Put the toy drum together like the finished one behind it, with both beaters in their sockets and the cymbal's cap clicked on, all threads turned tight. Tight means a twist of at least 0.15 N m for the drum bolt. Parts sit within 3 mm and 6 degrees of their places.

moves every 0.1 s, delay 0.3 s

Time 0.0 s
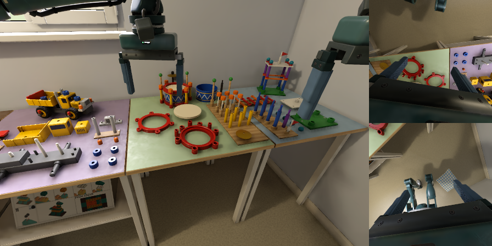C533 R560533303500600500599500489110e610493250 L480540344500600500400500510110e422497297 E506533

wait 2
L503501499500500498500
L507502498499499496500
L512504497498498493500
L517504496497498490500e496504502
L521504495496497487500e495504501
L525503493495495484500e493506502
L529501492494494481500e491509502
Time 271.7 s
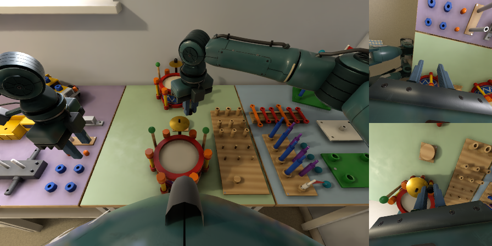C548 R501594345497600507589499546016e572541311 L430592307499600499501501600035e370529264 E500548

R500504500
R500501500
hold
hold
hold
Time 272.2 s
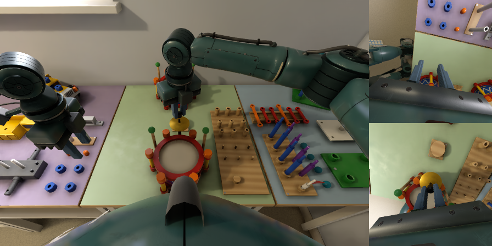C548 R494593341497600507588499548016e566540312 L430592307499600499501501600035e370529264 E500548

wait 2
R500505500
R500509500
R500511500
R500509500
R500509500
R500508500
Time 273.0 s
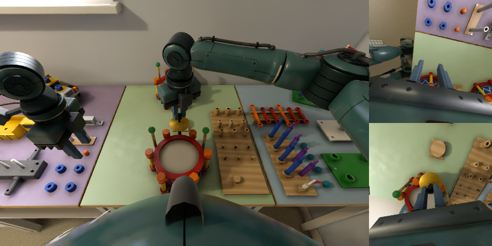C548 R494595341497600507588499548016e566541311 L430592307500600499501501600035e370529264 E500548

R500505500
hold
hold
R500503500
R500506500
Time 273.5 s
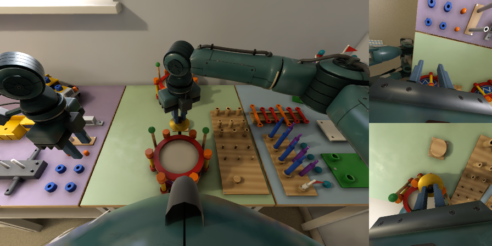C548 R494599341497600507588499548016e566544311 L430592307500600499501501600035e370529264 E500548

R500508500
R501511499
R501514499
R501515499
R502516499
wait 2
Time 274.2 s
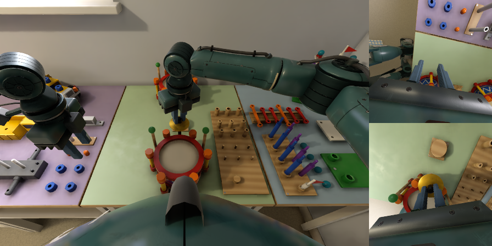C548 R494599342497600508588499548017e566544312 L430592307500600499501501600035e370529264 E500548

R501512500
hold
hold
R502507499
R502503499
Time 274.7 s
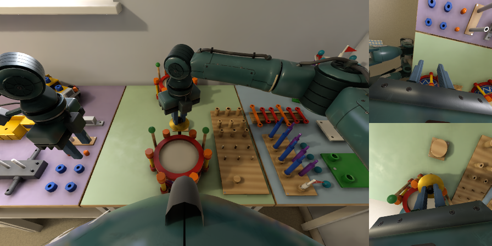C548 R494600342496600508588499548017e566545312 L430592307499600499501501600035e370529264 E500548

R501498500
R500494500
R500494500
hold
hold
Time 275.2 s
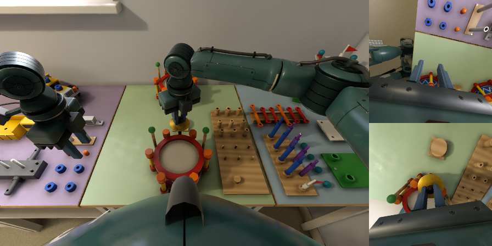C548 R494600341497600507588499548016e566545311 L430592307500600499501501600035e370529264 E500548

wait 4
R500503500
R500505500e499500500
R500504500e500497500
Re500499500
hold
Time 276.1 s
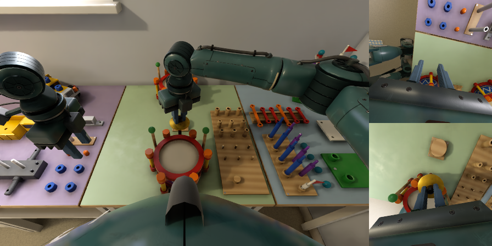C548 R494600341497600507588499548016e566544311 L430592307500600499501501600035e370529264 E500548

hold
R500500500499500500519
hold
hold
hold
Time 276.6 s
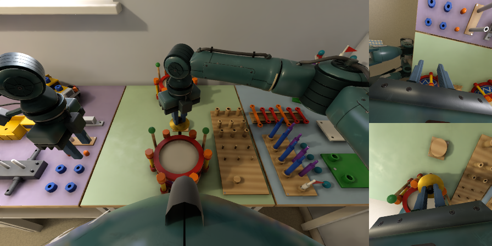C548 R494600341497600507588499548017e566544311 L430592307500600499501501600035e370529264 E500548

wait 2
R500498500
R500485500
R503474499500498500500
R519476491500492499500
R535486483500485499500
